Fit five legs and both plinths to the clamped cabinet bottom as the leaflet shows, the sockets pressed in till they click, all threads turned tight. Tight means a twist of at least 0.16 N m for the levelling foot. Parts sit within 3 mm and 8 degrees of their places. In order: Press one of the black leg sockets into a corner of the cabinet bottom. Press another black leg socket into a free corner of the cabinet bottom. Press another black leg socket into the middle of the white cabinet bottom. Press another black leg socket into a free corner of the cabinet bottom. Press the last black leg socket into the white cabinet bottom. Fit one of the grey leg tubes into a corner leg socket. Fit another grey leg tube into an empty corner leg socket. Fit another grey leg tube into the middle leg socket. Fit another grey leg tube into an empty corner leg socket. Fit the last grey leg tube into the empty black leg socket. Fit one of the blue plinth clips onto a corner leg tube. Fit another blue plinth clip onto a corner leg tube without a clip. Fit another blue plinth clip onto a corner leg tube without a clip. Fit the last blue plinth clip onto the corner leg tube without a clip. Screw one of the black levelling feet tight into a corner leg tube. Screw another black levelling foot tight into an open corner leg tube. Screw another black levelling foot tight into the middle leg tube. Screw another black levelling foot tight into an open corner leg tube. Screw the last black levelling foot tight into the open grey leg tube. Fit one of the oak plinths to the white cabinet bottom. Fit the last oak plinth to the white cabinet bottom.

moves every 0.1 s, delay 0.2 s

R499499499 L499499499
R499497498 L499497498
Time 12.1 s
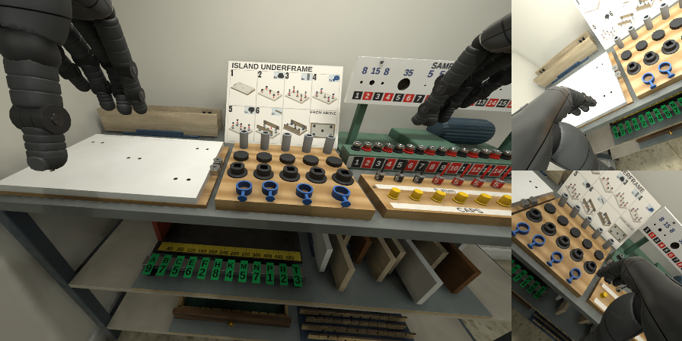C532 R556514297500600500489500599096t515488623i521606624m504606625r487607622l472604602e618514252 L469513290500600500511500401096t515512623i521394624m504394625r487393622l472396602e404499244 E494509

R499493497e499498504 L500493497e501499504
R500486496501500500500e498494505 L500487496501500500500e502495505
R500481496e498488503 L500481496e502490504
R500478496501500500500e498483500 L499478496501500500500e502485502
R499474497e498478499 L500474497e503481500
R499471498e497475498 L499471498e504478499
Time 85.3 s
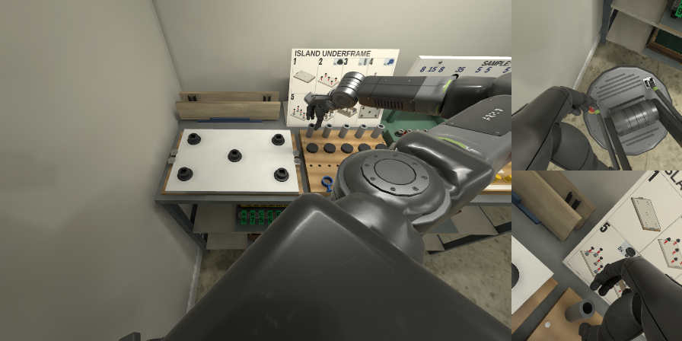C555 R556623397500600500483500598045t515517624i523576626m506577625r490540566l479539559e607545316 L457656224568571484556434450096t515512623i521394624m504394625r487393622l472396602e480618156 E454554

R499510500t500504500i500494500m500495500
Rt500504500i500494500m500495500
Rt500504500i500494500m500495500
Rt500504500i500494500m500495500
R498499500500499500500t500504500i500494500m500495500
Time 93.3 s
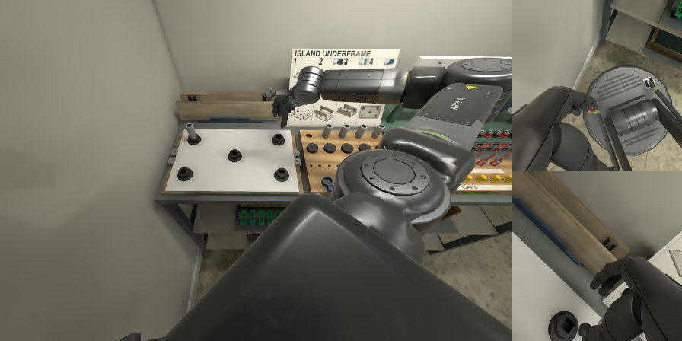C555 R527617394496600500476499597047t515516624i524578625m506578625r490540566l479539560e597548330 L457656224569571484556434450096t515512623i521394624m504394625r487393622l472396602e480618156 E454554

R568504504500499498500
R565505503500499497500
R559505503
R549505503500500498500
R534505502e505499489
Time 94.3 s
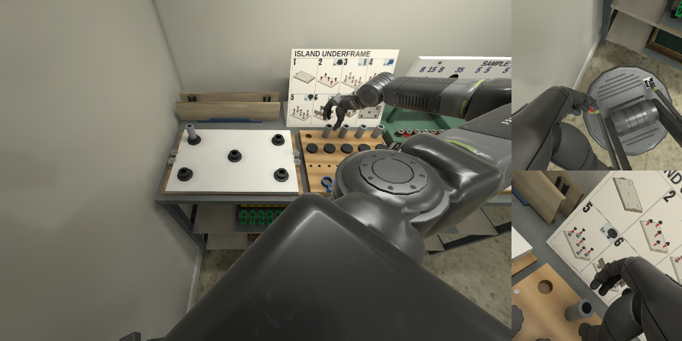C555 R573622397500600500475500597047t515516624i524578625m506578625r490540566l479539560e610543309 L456656224568571484556434450096t515512623i521394624m504394625r487393622l472396602e480618156 E454554

R498500500t500503500i500497500m500498500
R498506500500499499500t500505500i500495500m500495500
R497513500
R498517500t500505500i500495500m500495500
R498516500t500504500i500495500m500496500
R499510500t500504500m500496500
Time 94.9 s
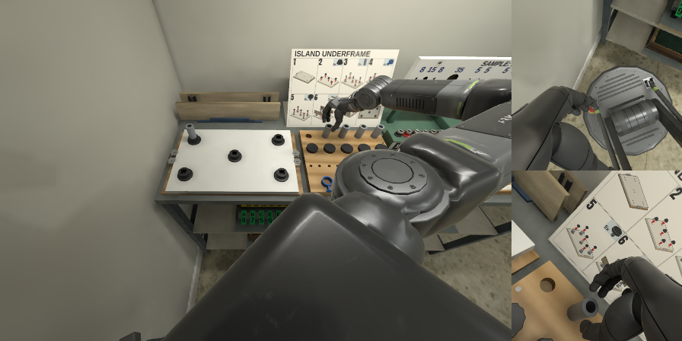C555 R573626397501600500474500597038t515520624i524574625m506573625r490540566l479539560e610543310 L456656224568571484556434450096t515512623i521394624m504394625r487393622l472396602e480618156 E454554

Rt500504500i500495500m500496500
Rt500504500i500495500m500496500
R498499499500499500500t500505500m500496500
Rt500505500i500495500m500496500
R498498500500499500500t500505500i500495500m500496500
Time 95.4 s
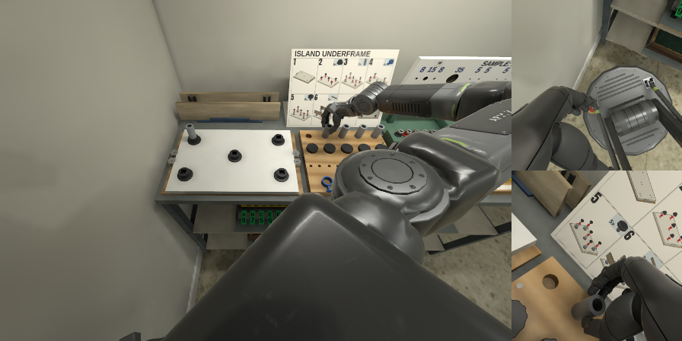C555 R573629397501600500474500597026t515526625i524566625m506567625r490540566l479539560e609543312 L456656224568571484556434450096t515512623i521394624m504394625r487393622l472396602e480618156 E454554

R499493500t500501500i499500500m501500500
R499486500t500506498i499499499m500499499r500500499l500501499
R499480500t501511497i499497499m500497499r500500497l500500497
R497478499i499495498m499495498l501500497
R491481497i499494498r500500497l501500497
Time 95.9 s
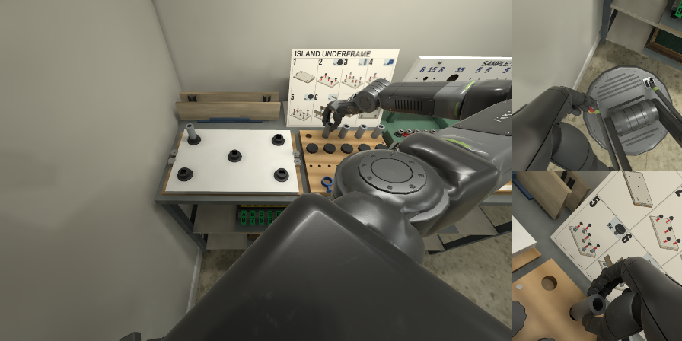C555 R573626397500600500473500596022t515528625i524565625m506566625r490540566l479539559e609543311 L456656224568571484556434450096t515512623i521394624m504394625r487393622l472396602e480618156 E454554

R482486494m500494498r500500497l501501497
R467490489i499494499r500500497e500503500
R454492485t501510498m500495499r500500497l500500498e499505503
R442493481r500500497l500500498e497507508
R435494478e493508516
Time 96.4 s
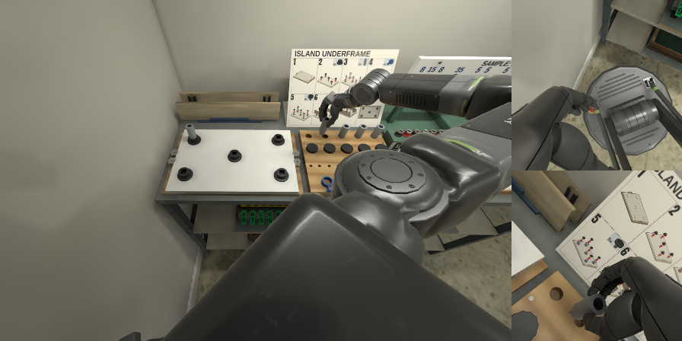C555 R565619394500600500473500596020t515529624i524565625m506565625r490540561l479540555e610541309 L456656224568571484556434450096t515512623i521394624m504394625r487393622l472396602e480618156 E454554

R432495477r500501497l500501498e490509522
R432496477e486509528
R432497477e479510535
R432497476e473510539
R432497476t500510497r499501499l500501499
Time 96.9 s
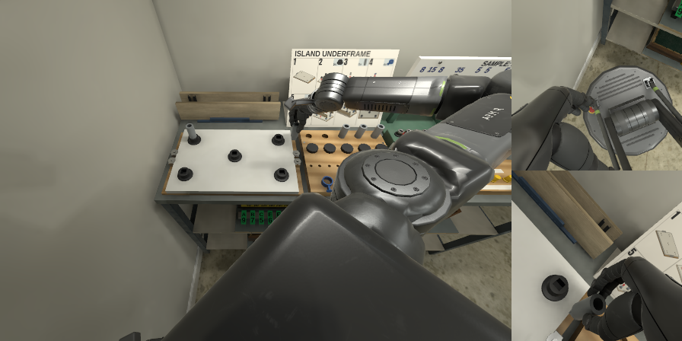C555 R534617383501600500473500596020t515529625i524564625m506565625r491541557l479541552e606546318 L456656224568571484556434450096t515512623i521394624m504394625r487393622l472396602e480618156 E454554

R433499476
R433498477
R432499477m500495498r500502499
R432499477e437509542
R432499477e433509537
